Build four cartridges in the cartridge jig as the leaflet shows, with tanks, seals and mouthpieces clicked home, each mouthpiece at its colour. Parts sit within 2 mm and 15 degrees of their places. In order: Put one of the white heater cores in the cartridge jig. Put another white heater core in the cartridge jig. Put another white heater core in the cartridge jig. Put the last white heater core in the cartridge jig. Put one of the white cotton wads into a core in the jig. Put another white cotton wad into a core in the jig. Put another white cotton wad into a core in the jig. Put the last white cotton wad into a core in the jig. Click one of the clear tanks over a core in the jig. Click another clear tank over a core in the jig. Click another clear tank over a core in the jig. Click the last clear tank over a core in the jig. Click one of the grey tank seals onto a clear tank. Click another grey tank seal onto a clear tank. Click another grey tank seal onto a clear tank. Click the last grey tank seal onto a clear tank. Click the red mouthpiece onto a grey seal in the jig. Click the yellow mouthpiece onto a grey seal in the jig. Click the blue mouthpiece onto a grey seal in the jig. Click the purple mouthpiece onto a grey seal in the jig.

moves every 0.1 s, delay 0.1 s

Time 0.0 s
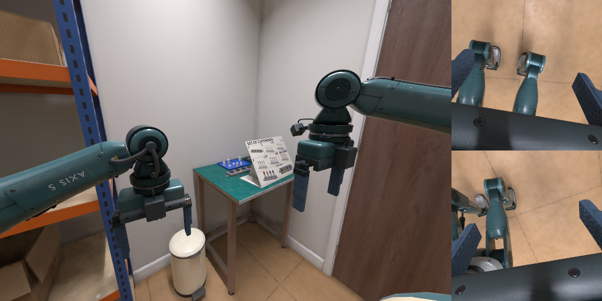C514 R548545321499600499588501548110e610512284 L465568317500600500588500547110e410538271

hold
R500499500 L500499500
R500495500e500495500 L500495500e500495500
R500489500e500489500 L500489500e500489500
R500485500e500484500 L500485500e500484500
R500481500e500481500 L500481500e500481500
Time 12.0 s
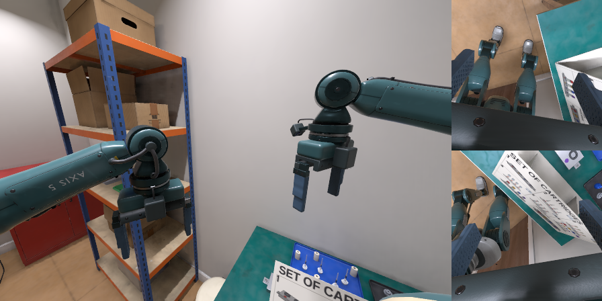C514 R548545321500600499588501548110e610512284 L465568317500600500588500547110e409538271

B487485538
B491490526
B495495514
hold
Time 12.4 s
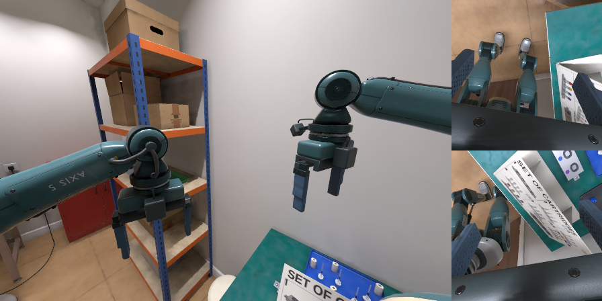C514 R548545321499600499588501548110e610512284 L465568317500600500588500547110e409538271

hold
hold
hold
hold
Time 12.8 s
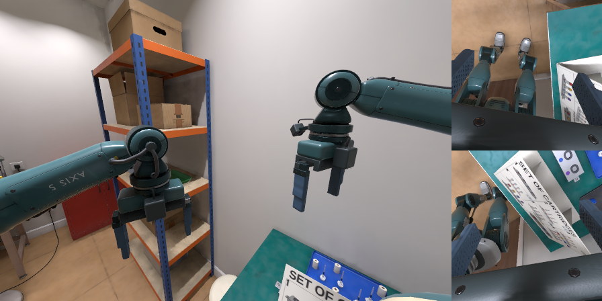C514 R548545321499600499588501548110e610512284 L465568317500600500588500547110e410538271

R500502500 L500502500
R500509500e500509500 L500509500e500509500
R500517500e500517500 L500517500e500517500
R500520500e500520500 L500520500e500520500
R500516500e499517499 L500516500e500517500
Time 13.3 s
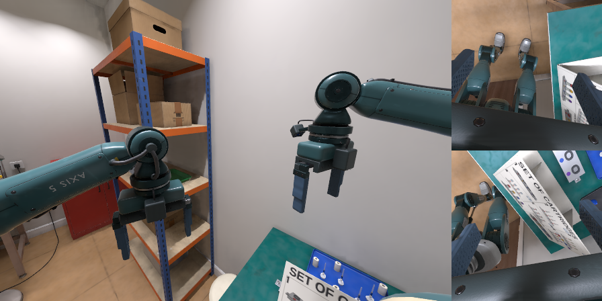C514 R548546321499600499588501548110e610513285 L465569317500600500588500547110e409538271

R500509500e499510499 L500510500e500511500
hold
hold
L500500500
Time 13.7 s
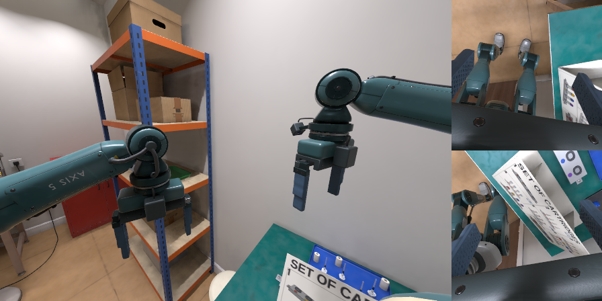C514 R548545321499600499588501548110e610512284 L465568317500600500588500547110e410537271

hold
R500500500500500500460
R505498502500504500460e501499496
R514495505500510500460e502496488
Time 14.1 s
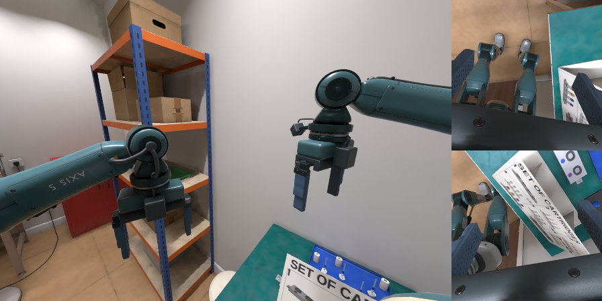C514 R548545321499600499588501547102e610512284 L465568317500600500588500547110e410538271

R522506508500517500460e506497480
R529525510500523500460e511507480
R532538511500526500460e515517483
R532541512500527500464
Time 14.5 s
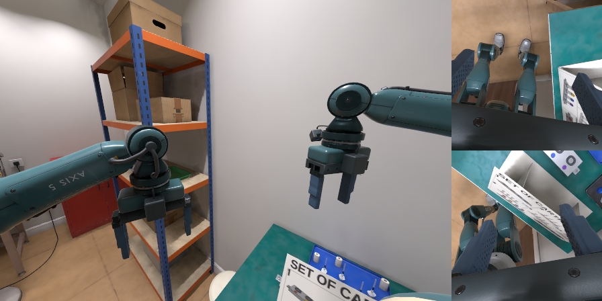C514 R559552325499600499598501520066e613513277 L465568317500600500588500547110e410538271

R532541512500527499500
R531542511500527499500
R531542511501527499500
R532541512501527499500
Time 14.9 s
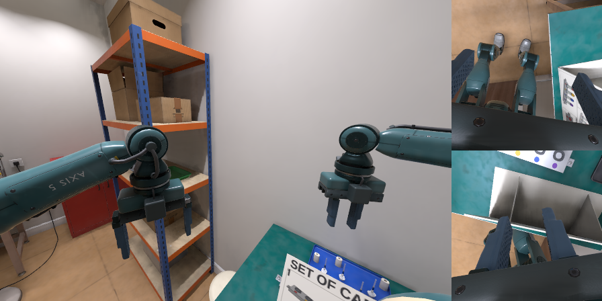C514 R572570330499600499598501478035e617519271 L465568317500600500588500547110e410538271

R532541512500527499500
R532542511500527499500
R532541511501528500500
R531540511501527500500
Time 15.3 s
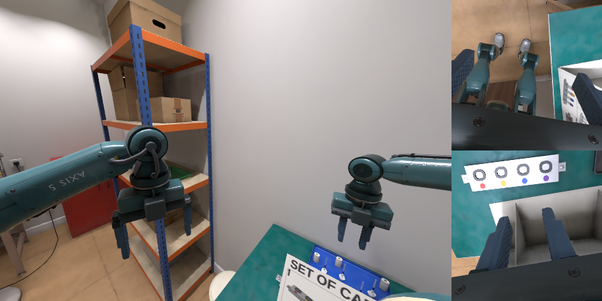C514 R586589335499600499580500440035e618518269 L465568317500600500588500547110e410538271

R531541512500527499500
R531542512500527499500
R532542512501527499500
R531541511501527500500
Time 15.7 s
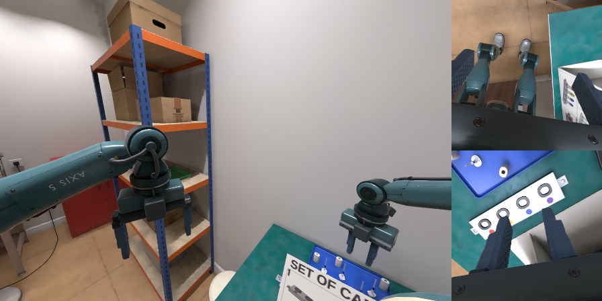C514 R600607341499600500548500412035e618521273 L465568317500600500588500547110e410538271

R529541510500526500500
R527541511500525499500
R521538509501522499500
R512532505501517500500
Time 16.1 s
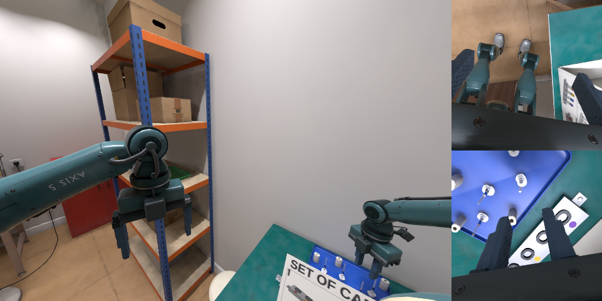C514 R613626345500600500511500401035e618529282 L465568317500600500588500547110e410538271

R506520502500511500500
R502507501
hold
hold
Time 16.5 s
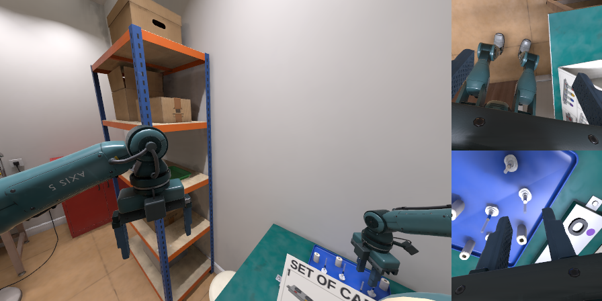C514 R615633346500600500497500400035e618534286 L465568317500600500588500547110e410538271

R500502501501500500482
R501512502
R502523502500500501500
R502529501
R500530501
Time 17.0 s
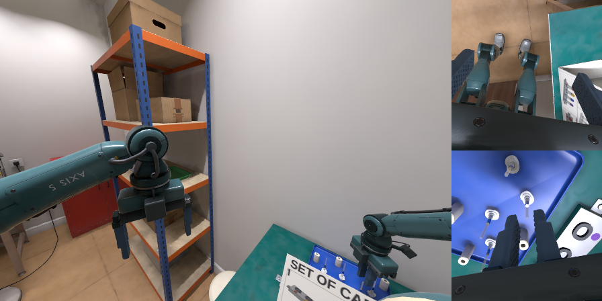C514 R616638347499600500497500400017e618537288 L465568317500600500588500547110e410538271

R499525500
R500518500
R500510500
hold
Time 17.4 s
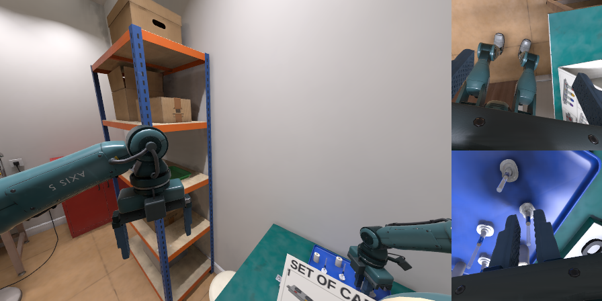C514 R616649347499600500497500400017e617543292 L465568317500600500588500547110e410538271

R500500500
hold
R500500500500500500483
hold
hold
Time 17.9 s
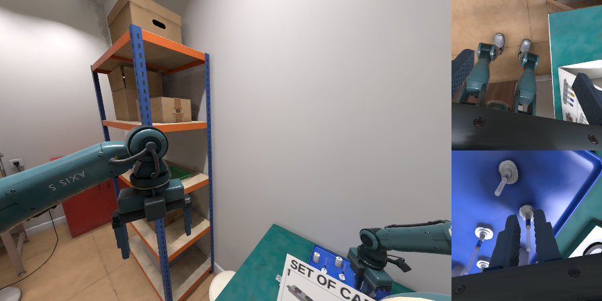C514 R616650347499600500497500400015e617544292 L465568317500600500588500547110e410538271

hold
hold
hold
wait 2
R498486500500492500500
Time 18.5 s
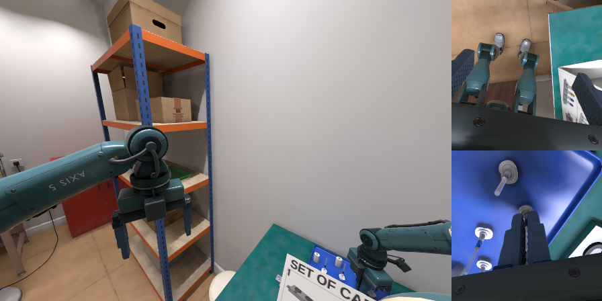C514 R616650347499600500497500400004e617544292 L465568317500600500588500547110e410538271

R494473501500482500500
R486472503500474500500
R476479505500469500500
R471486506500468500500
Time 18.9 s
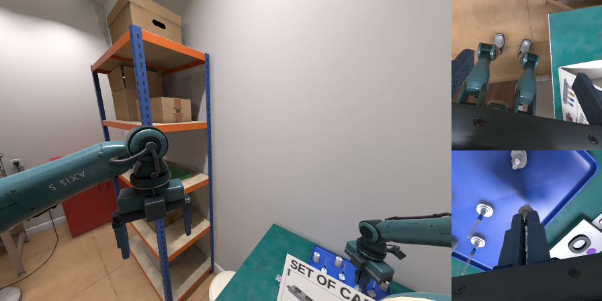C514 R612641348499600500522501402004e618539289 L465568317500600500588500547110e410538271

R468490506500467500500
R467494506500467500500
R466496506500467500500
R466497506499467500500
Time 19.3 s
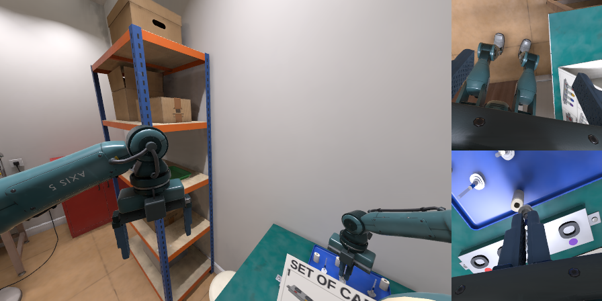C514 R599636350499600500566501425004e618540290 L465568317500600500588500547110e410538271

R466497506499467500500
R466497506500467500500
R466497507501467500500
R466498507500467500500
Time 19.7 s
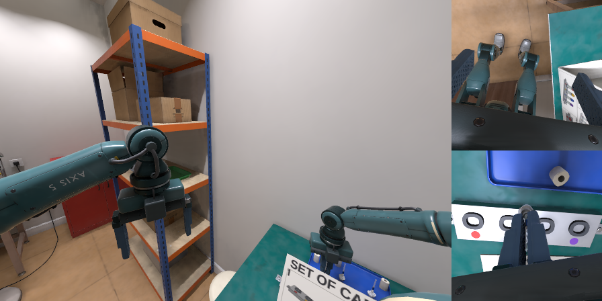C514 R584635353499600500595501468004e616546294 L465568317500600500588500547110e410538271

R467498506500467500500
R467500506500467500500
R467503506500468500500
R474510505500472500500
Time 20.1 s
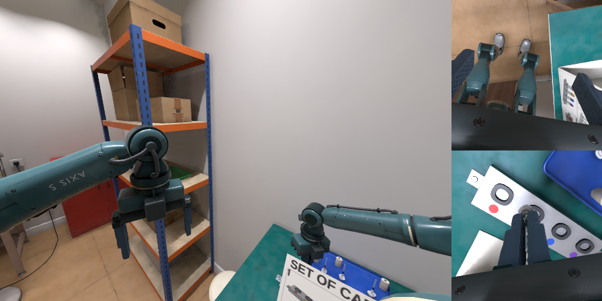C514 R569634355499600500598501519004e613554300 L465568317500600500588500547110e410538271

R482516503500477500500
R491512501500487500500
hold
hold
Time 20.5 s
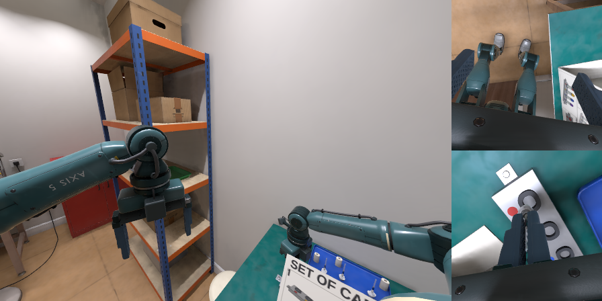C514 R560639357500600500586501550004e609562304 L465568317500600500588500547110e410538271

R502502500
R503505501
R502507501
R500507500
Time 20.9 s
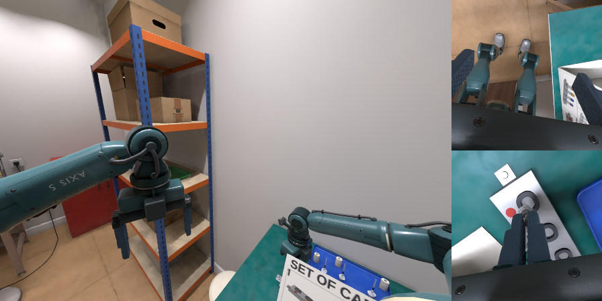C514 R561640357499600500586501550004e609562304 L465568317500600500588500547110e410538271

R500508500
R500510500
R500510500
R500507500
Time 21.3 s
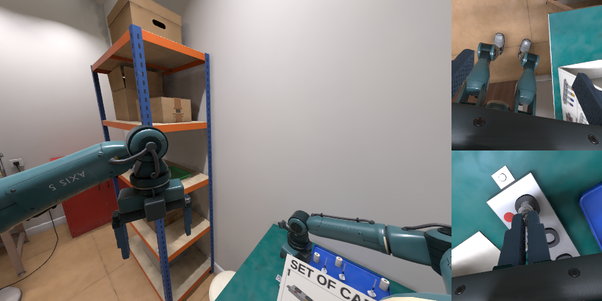C514 R561644357499600500586501550004e609564304 L465568317500600500588500547110e410538271

R500505500
R500504500
R500503500
R499503500
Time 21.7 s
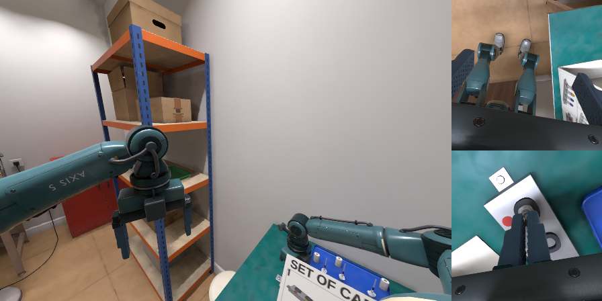C514 R561646357499600500586501550004e608565305 L465568317500600500588500547110e410538271

hold
R500501500
hold
hold
R500500500500500500514
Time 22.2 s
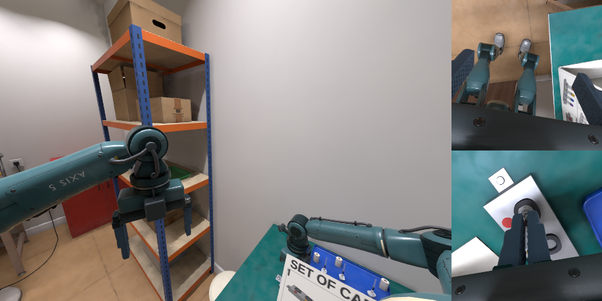C514 R561647357499600500586501550004e608565305 L465568317500600500588500547110e410538271

R500500500500500500512
R500500500
hold
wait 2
R500482500
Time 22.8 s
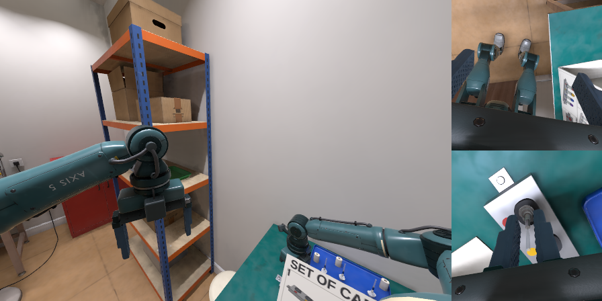C514 R561647357499600500586501550016e608565305 L465568317500600500588500547110e410538271

R501463500
R504452501
R510452502
R526463503
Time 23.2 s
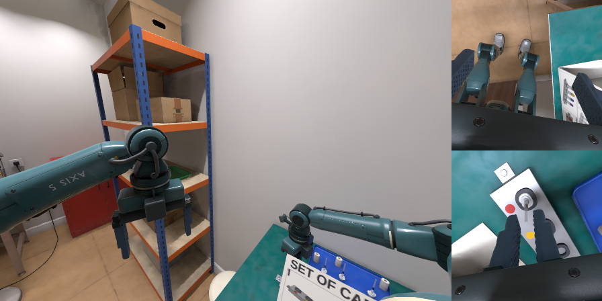C514 R562633357500600500586500550016e610559303 L465568317500600500588500547110e410538271

R541478505
R550494506
R552506506
R553511507
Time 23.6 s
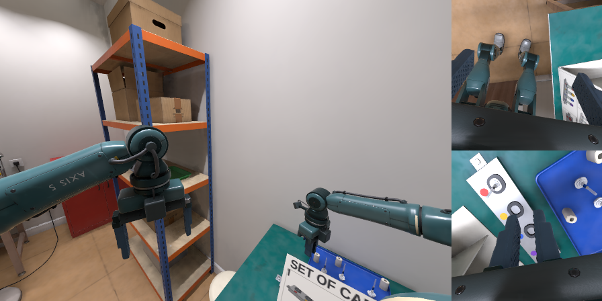C514 R578623359499600500586501550016e615549297 L465568317500600500588500547110e410538271

R552512506
R550514506
R547517505
R535519504
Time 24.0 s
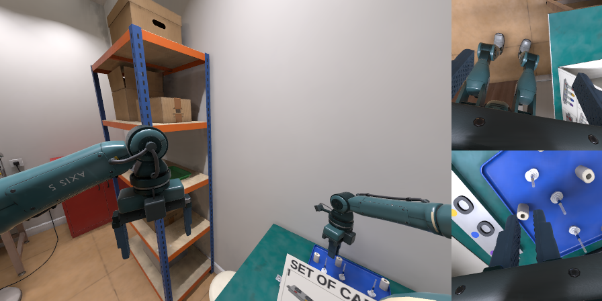C514 R601628362499600500586501550016e616545294 L465568317500600500588500547110e410538271

R521519502
R509513501
hold
hold
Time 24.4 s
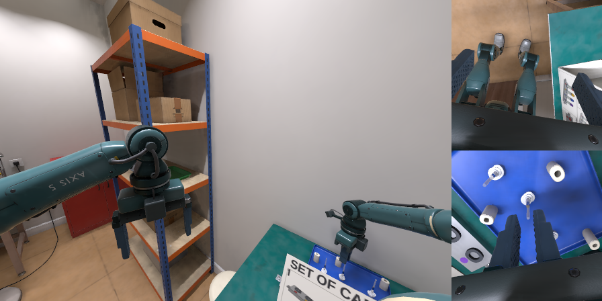C514 R611635363499600500586501550016e616548295 L465568317500600500588500547110e410538271

hold
R499510500
R499521499500500501500
R499526499
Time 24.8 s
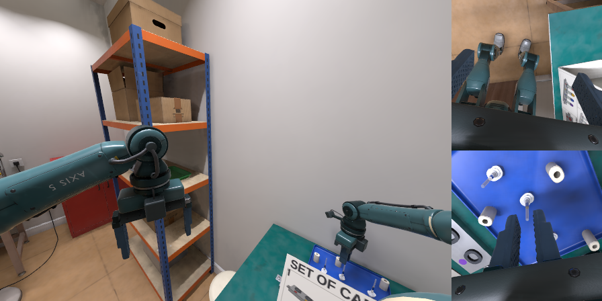C514 R611637364499600500586500550016e615549296 L465568317500600500588500547110e410538271

R500525500
R499521500
R500515500
R500508500
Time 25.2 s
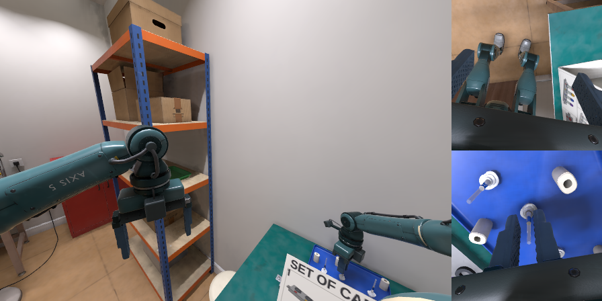C514 R611648363498600500586501550016e614555298 L465568317500600500588500547110e410538271

hold
hold
hold
hold
R500499500500500500484
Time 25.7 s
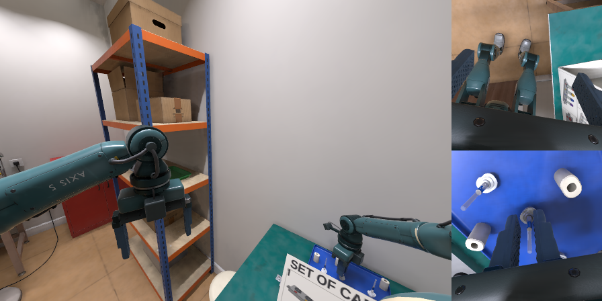C514 R611650363498600500586501550016e613556299 L465568317500600500588500547110e410538271

hold
hold
hold
hold
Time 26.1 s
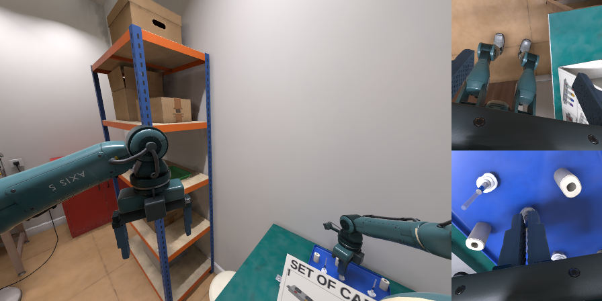C514 R611650363498600500586501550005e613556299 L465568317500600500588500547110e410538271

hold
R499488500500508500500
R496476499500516500500
R490475495500523500500
R483481491500529500500
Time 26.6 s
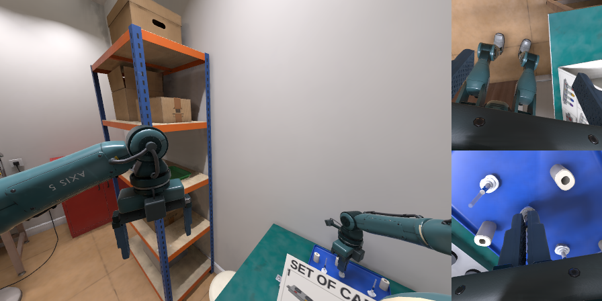C514 R610644363499600501592501539004e614552297 L465568317500600500588500547110e410538271

R477487490500531500500
R475491490500531500500
R474494489500531500500
R473497489499532501500e503499495
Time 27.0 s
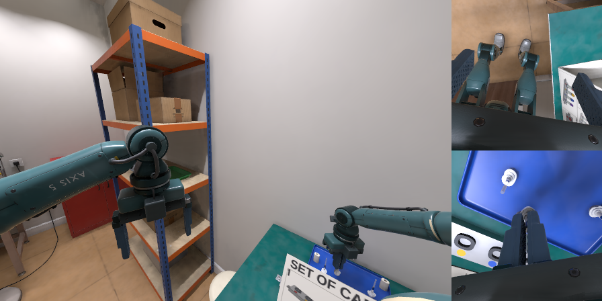C514 R601638359500600501600501495004e616546294 L465568317500600500588500547110e410538271

R473499489500532501500
R472499489500532500500
R473500488499532500500
R473500489500531501500
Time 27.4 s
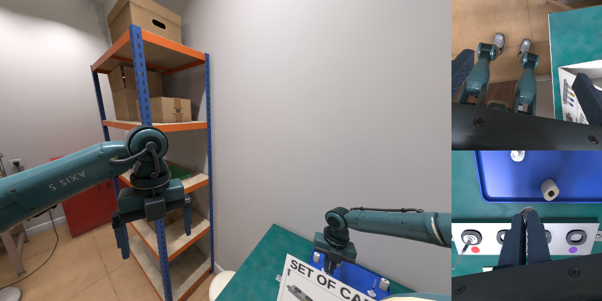C514 R589637354500600501586500449004e616546293 L465568317500600500588500547110e410538271

R473503489500531501500
R474506489500531501500
R480511492500528501500
R486515495500523500500
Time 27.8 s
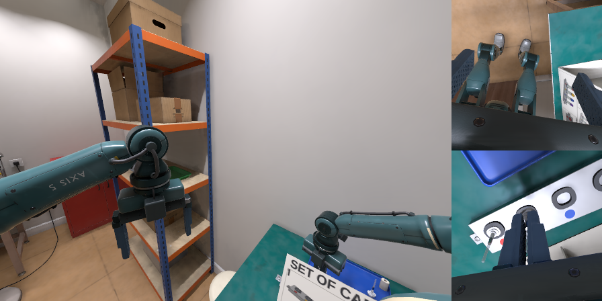C514 R577638349499600500553501415004e616547295 L465568317500600500588500547110e410538271

R493511497500513500500
hold
hold
R501502500
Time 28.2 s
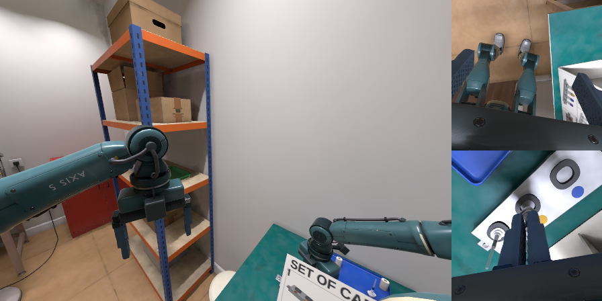C514 R573642347499600500533501406004e615550296 L465568317500600500588500547110e410538271

R502504500
R501504500
R500504500
R500505500
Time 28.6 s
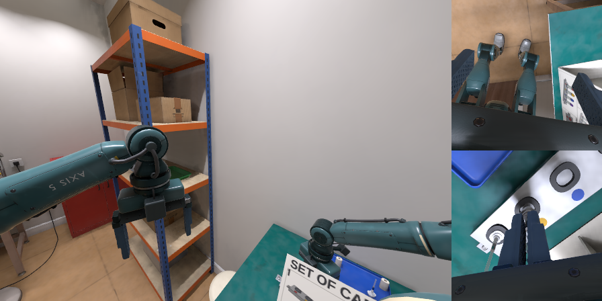C514 R574644347499600500534501406004e615550296 L465568317500600500588500547110e410538271

R500505500
R500504500
R500504500
R500504500
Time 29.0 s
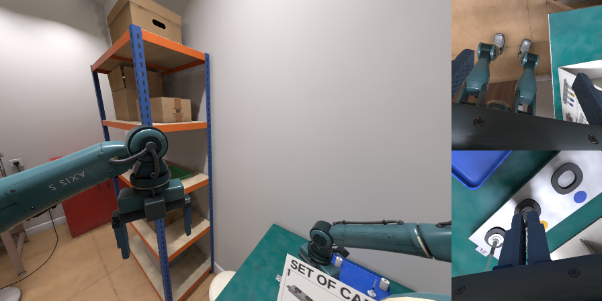C514 R574646347499600500534501406004e615551297 L465568317500600500588500547110e410538271

R500503500
R500501500500500499500
hold
hold
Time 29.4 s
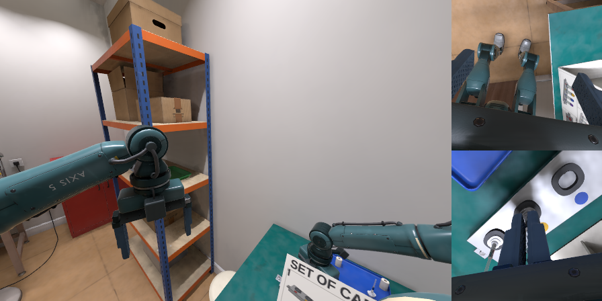C514 R574647347499600500534500406004e615552297 L465568317500600500588500547110e410538271

R500500500500500500514
R500500500500500500512
hold
hold
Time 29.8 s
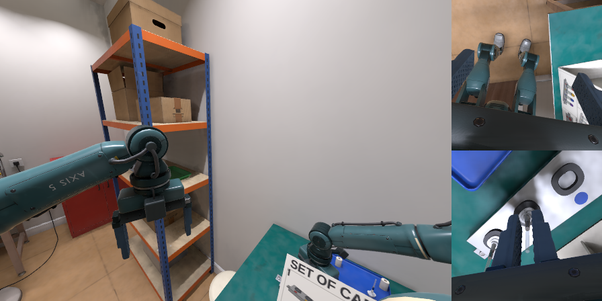C514 R574647347500600500534500406017e614552297 L465568317500600500588500547110e410538271

hold
hold
R508486501
R519473501
R533474500
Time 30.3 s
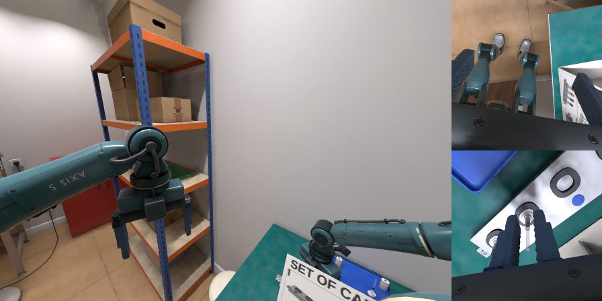C514 R576642347500600500534500406016e615550296 L465568317500600500588500547110e410538271

R545482500
R551488501
R552491502
R553492501
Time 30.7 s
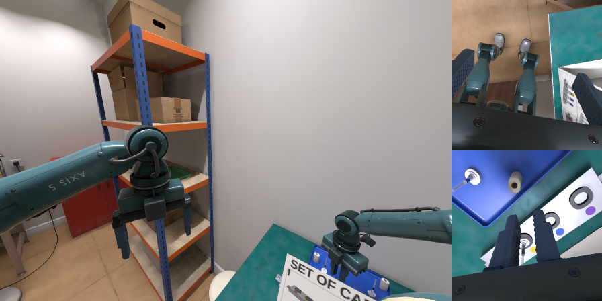C514 R596635348500600500534501406016e618539289 L465568317500600500588500547110e410538271

R554492501
R552494501
R548498501499500500500
R537506501
